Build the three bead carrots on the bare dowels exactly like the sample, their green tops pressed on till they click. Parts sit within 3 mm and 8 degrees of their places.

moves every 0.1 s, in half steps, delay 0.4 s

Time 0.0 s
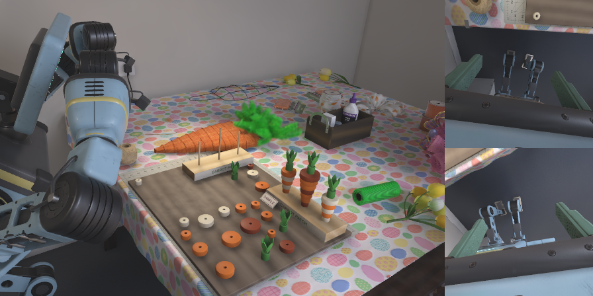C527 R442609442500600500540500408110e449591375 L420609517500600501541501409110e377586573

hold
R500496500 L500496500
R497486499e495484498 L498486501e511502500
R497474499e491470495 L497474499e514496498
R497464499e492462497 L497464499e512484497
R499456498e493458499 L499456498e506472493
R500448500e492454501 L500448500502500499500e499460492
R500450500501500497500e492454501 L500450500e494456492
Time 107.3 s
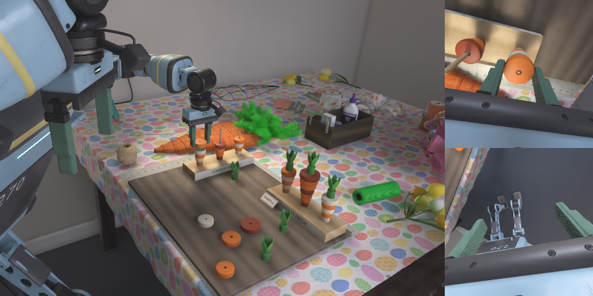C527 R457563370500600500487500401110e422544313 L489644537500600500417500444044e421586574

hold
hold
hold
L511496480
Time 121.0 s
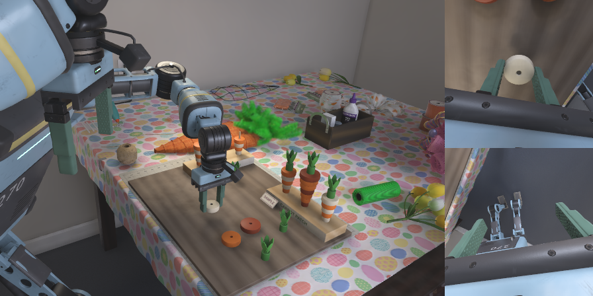C527 R457563370500600500487500401110e422544313 L502660480500600500417500444044e461588546

L536472589
L536472589
L536472589
L534470590e484488514
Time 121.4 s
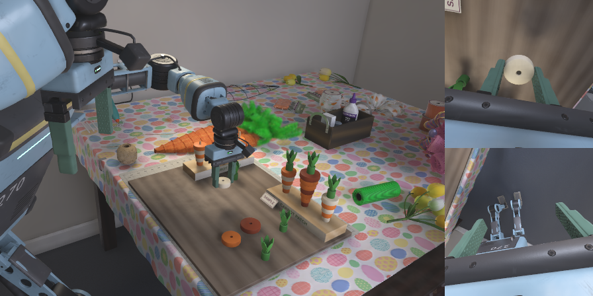C527 R457563370500600500487500401110e422544313 L510652499500600500417500444044e454586554

L534472590e489488509
L532474591e495490504
L530474592e500494500
L530474592e505494496
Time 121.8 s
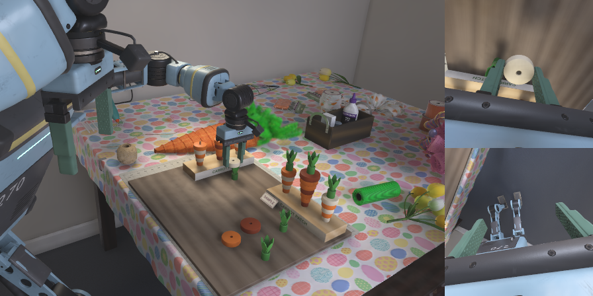C527 R457563370500600500487500401110e422544313 L518646519499600500417500444044e450584557

L524482588e502494495
L514486570
L503490551
L501494526
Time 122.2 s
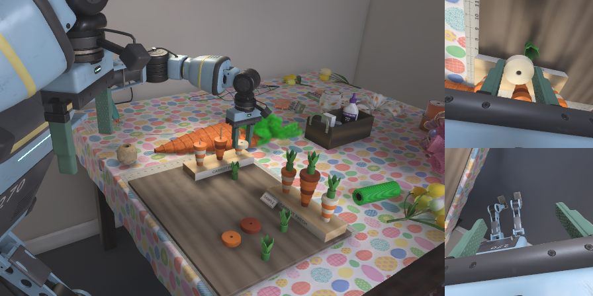C527 R457563370500600500487500401110e422544313 L525640540499600500417499444044e450583558

L501498508
L500500500
hold
L498500501
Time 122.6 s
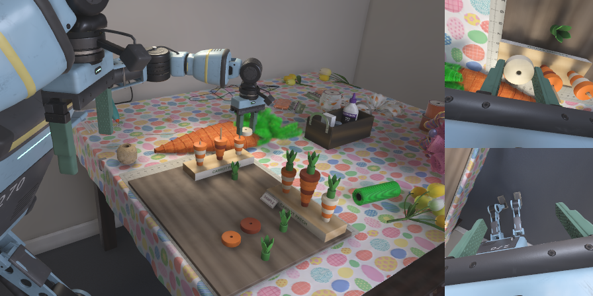C527 R457563370500600500487500401110e422544313 L528637554499600500417500444044e450582557

L491502513
L483504525
L482506528497500499500
L484508523
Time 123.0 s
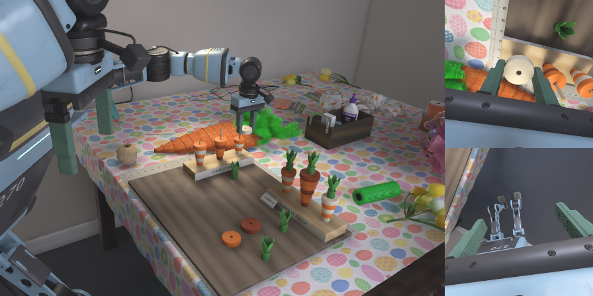C527 R457563370500600500487500401110e422544313 L528637554499600501417500444044e450582557

L491510513500500500500
L497512503
L500518500
L500522500
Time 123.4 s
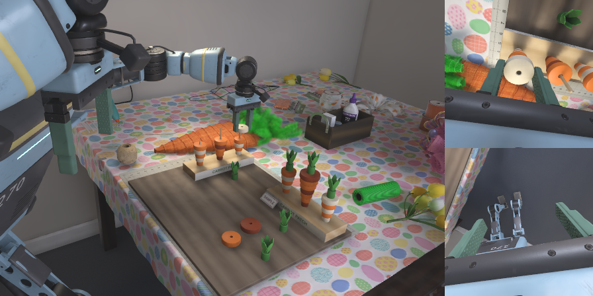C527 R457563370500600500487500401110e422544313 L524638559500600499417500444044e446583561

L500524500
L500524500
L500518500
L500510500500500500511
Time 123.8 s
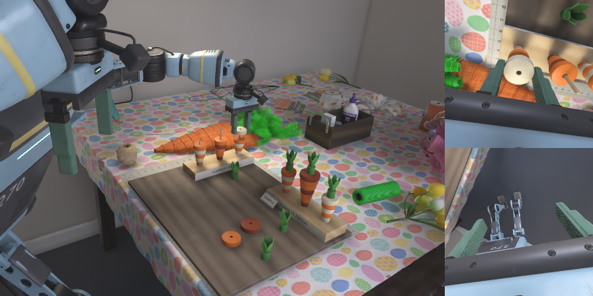C527 R457563370500600500487500401110e422544313 L524642560500600500417500444044e446584561

hold
hold
hold
hold
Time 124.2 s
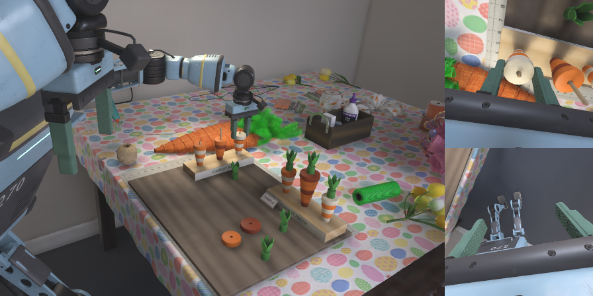C527 R457563370500600500487500401110e422544313 L524646560500600500417500444049e446586561

hold
L509496481
L518492457500500500510
L520492427500504500500e524492480
L515496408500508500500e526490480
L509500397500510500500e520492480
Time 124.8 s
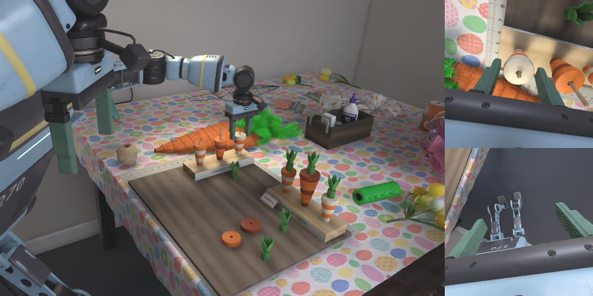C527 R457563371500600500487500401110e422544313 L524646558500600500417500444055e447586560

L501502396500510500500
L497504396500510500500
L493512396500510500500
L493510398500510500500
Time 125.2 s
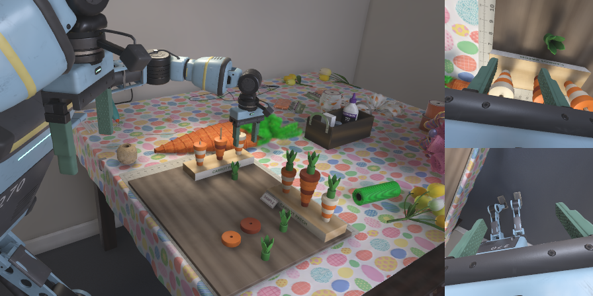C527 R457563370499600500487500401110e422545313 L527645540500600500415500448065e452584556

L489512398500510500500e526500471
L487512398498510501500e525496469
L485512399498510501500e531502462
L485514399500510500500e531502457
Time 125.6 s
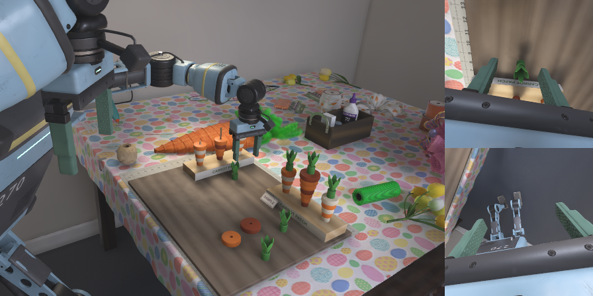C527 R457563370499600500487500401110e422544313 L526646517500600500411500455065e457585551

L483518398500510500500
L483516400500510500500
L482518401500510500500
L481520399500510500500e529508443
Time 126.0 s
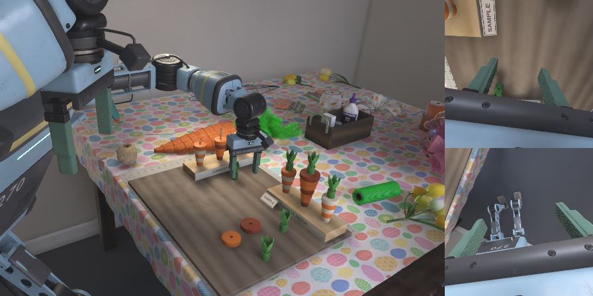C527 R457563370500600500487500401110e422544313 L523650494500600500408500462065e463585543

L481520399500510500500e527506439
L481522403498508501500e525510438
L481526410498508501500e522514437
L486526430500508500500
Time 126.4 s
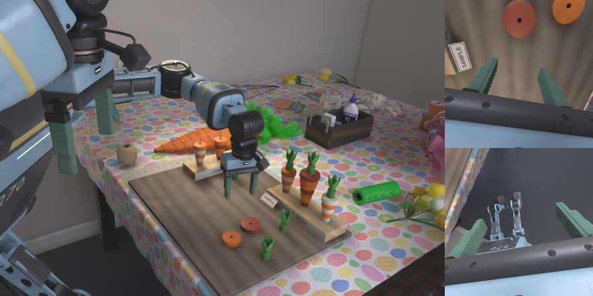C527 R457563370499600500487500401110e422544313 L519654472500600501405500469065e470587531

L489522452
L494510476
L497504493
hold
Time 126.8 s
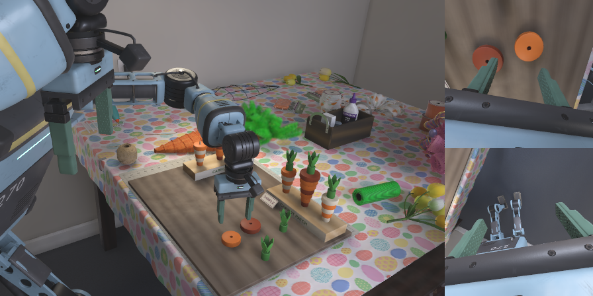C527 R457563370500600500487500401110e422544313 L515659453500600500403500475065e475590518

L501500502
hold
hold
L500516500
L502534499
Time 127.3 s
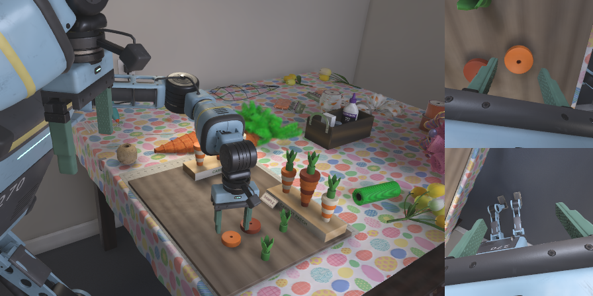C527 R457563370500600500487500401110e422544313 L514660450500600500403500475065e476591515

L502538499
L500532500
L499522498
L500512500
L500504500
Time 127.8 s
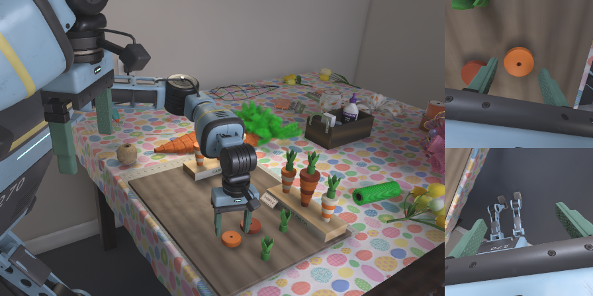C527 R457563370500600500487500401110e422544313 L514665450500600500403500475065e476594515

hold
L500500500500500500476
hold
hold
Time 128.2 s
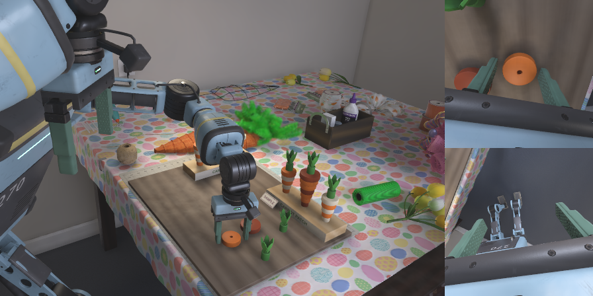C527 R457563370500600500487500401110e422544313 L514669450500600500403500475065e475596514

hold
L499496503
L499484512
L501468526
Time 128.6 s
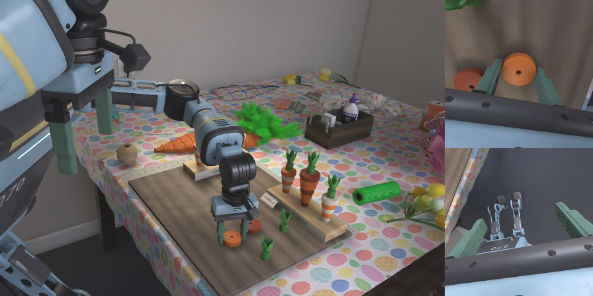C527 R457563370500600500487500401110e422544313 L514669450500600500403500475050e475596514

L500456553500498500500e489468549
L499448575500496500500e481464565
L498448589500494500500e474470573
L497454591500494500500e467474577
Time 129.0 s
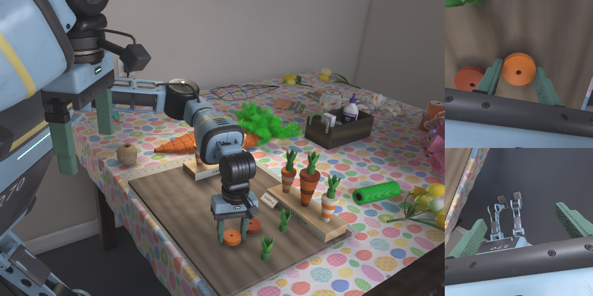C527 R457563370500600500487500401110e422544313 L514667451500600500403500475050e475594517

L496456594e463478574
L496458594501496502500e461482568
L498458593501494502500e458482563
L497462596500494500500e456484559
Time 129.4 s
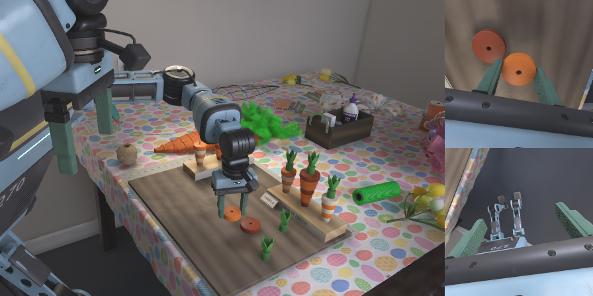C527 R457563370500600500487500401110e422544313 L514656468500600500404500472050e469587533

L497462596500494500500e455486555
L495464596500494500500e453488552
L497464596500494500500
L495466596500494500500
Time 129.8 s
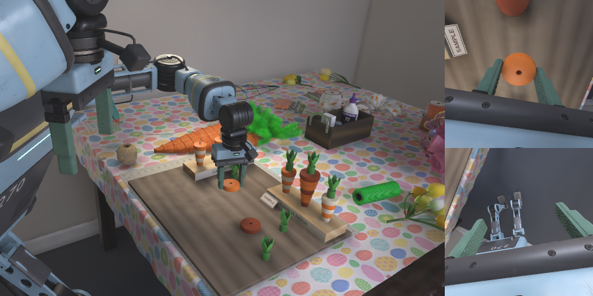C527 R457563370500600500487500401110e422544313 L514647489500600500405500469050e460583548

L495466596500494500500
L495466596
L493468595503496501500
L493472591503494501500
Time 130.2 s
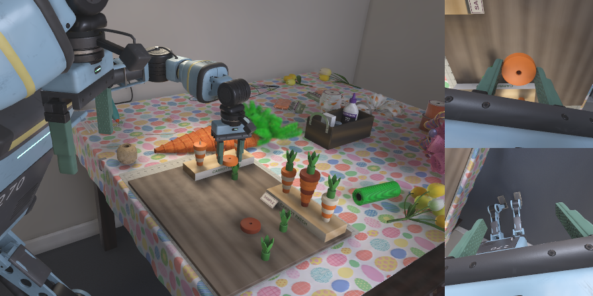C527 R457563370500600500487500401110e422544313 L513639510500600499407500464050e449581558

L492480574500496500500
L492488554500498500500
L495494528
hold
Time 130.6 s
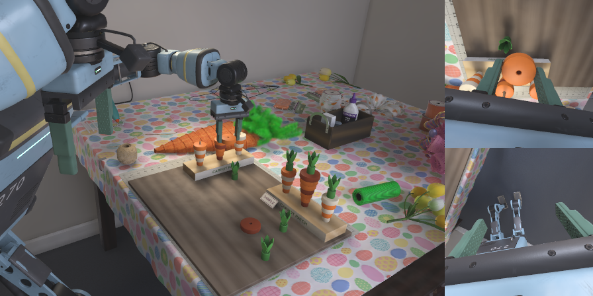C527 R457563370500600500487500401110e422544313 L511631531500600500408500461050e440581565

hold
hold
L491500515
L484502532
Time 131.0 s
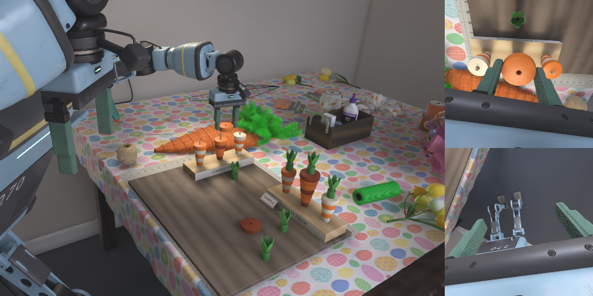C527 R457563370500600500487500401110e422544313 L510629541500600500409500459050e437581567

L483504534
L488506527
L493510514
L498514505
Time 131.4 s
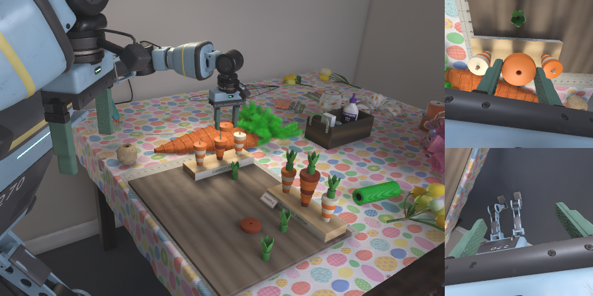C527 R457563370500600500487500401110e422544313 L509629543500600500409500459050e435582568

L500518500
L500522500500498500500e497498503
L500540500
L502550499
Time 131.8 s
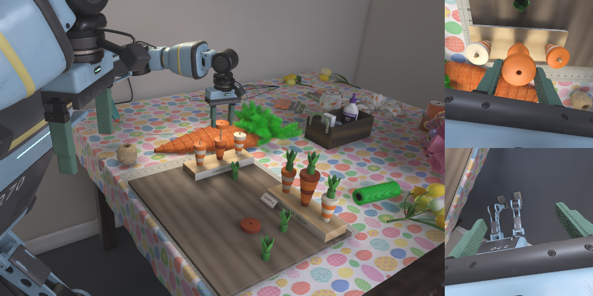C527 R457563370500600500487500401110e422544313 L506631548500600500409500459050e432582570

L500540500
L500516500499500498511
L500504500
hold
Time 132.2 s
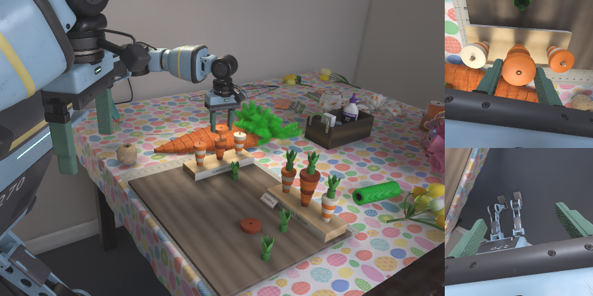C527 R457563370500600500487500401110e422544313 L506638548500600500409500459050e432584570

hold
hold
hold
L504494480
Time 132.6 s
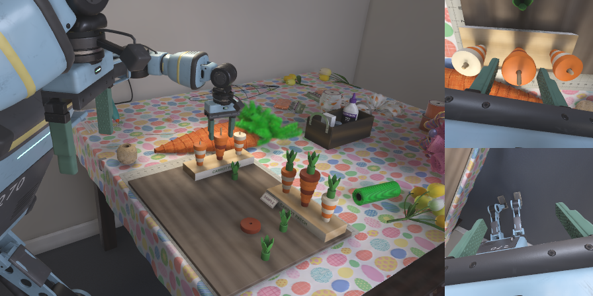C527 R457563370500600500487500401110e422544313 L507642548500600500409500459061e432584570

L511492460501502502510
L518498433
L523508411e547492472
L525512401
L526514403
L526518403
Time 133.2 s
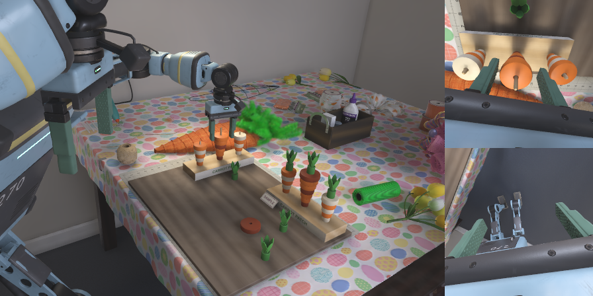C527 R457563370500600500487500401110e422544313 L508641542500600500409500459071e436584568

L526520403
L526522403e555500447
L524524402e556498440
L524522402
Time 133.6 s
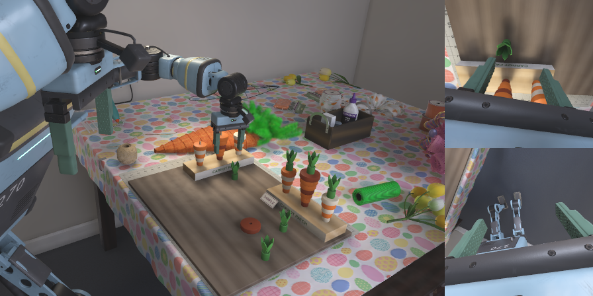C527 R457563370500600500487500401110e422544313 L514644521499600500409500460071e449583559

L524524403
L527526404
L527526404
L523530406
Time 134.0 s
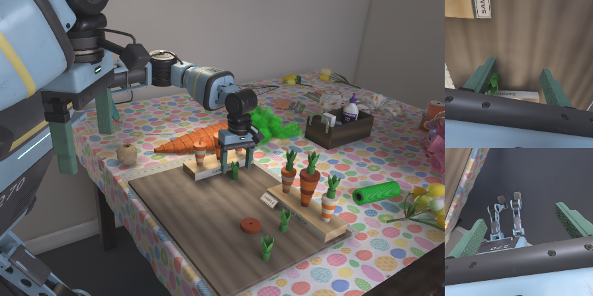C527 R457563370500600500487500401110e422544313 L519648499499600500409500460071e461584546

L521530411e536514420
L517528431e527510433
L512524453
L507514477
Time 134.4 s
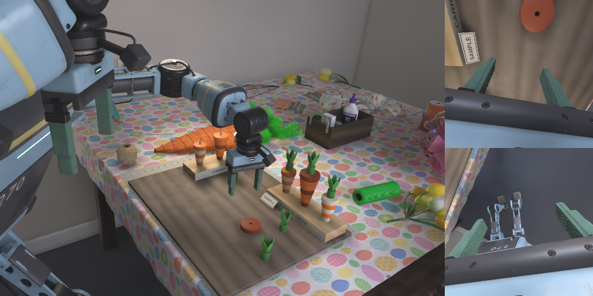C527 R457563370500600500487500401110e422544313 L525654478499600500409500460071e471588529

hold
hold
hold
hold
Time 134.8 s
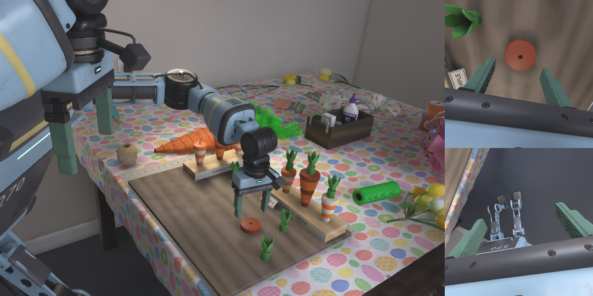C527 R457563370500600500487500401110e422544313 L528660464500600500409500460071e475590518

L500518500500498500500
L500536500
L500540500
L501530502
